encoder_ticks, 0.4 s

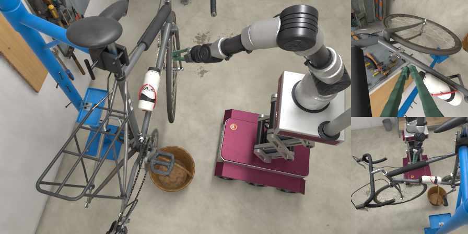R joints -23 33 -23 115 68 -11 69, 664 -43 1120, 62 -31 -72, -49 56 -67, 0. Torso joints 328. Camera 499 670 2229, 8 -36 -93, -98 -21 -1
1792,2418,1782,3354,2819,1922,2829,0,328

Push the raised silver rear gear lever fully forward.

1759,2487,1761,3328,2825,1837,2857,0,328
